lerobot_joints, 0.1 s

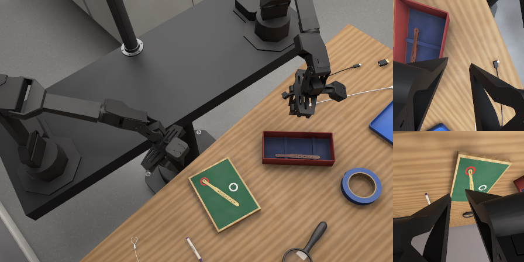R joints 55 9 106 -23 43 49, 368 -129 136, 44 16 -88, -33 94 0, 22. L joints 25 15 96 13 72 72, 408 262 127, -14 -17 -98, -79 62 1, 32. Camera 807 -236 1147, -44 18 -88, 55 83 -10
{"right_j1.pos": 54.7, "right_j2.pos": 9.4, "right_j3.pos": 106.3, "right_j4.pos": -22.8, "right_j5.pos": 43.2, "right_j6.pos": 49.2, "right_grip.pos": 33, "left_j1.pos": 24.9, "left_j2.pos": 15.0, "left_j3.pos": 96.2, "left_j4.pos": 12.7, "left_j5.pos": 72.5, "left_j6.pos": 72.3, "left_grip.pos": 49}

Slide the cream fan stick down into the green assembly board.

{"done": true}
